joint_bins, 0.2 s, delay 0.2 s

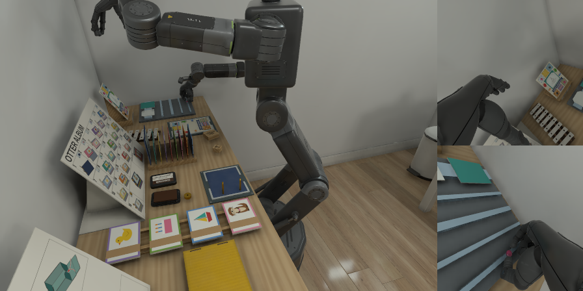R joints 3 39 -14 103 6 -75 61, 426 -390 820, 0 0 -100, 78 -63 0, 9, tips 17 30 106, 18 64 108, 6 44 74, -10 40 66, -21 39 59. L joints 99 11 -66 75 60 -95 55, 562 -6 1268, 1 -5 -100, -100 6 -1, 96, tips 15 12 123, 21 -106 124, 4 -106 125, -13 -107 122, -28 -104 102. Torso joints 385. Base. Camera 30 986 1419, 14 -83 -54, -99 -13 -5

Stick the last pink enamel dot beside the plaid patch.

128 128 128 128 128 128 128 13 128 132 128 128 125 128 128 128 128 128 128 128 128 128 128 128 128 128 128 128 128 128 255 128 128 128 128 128 128 128 128 128 128 128 128 128 128 128 128 128 128 128
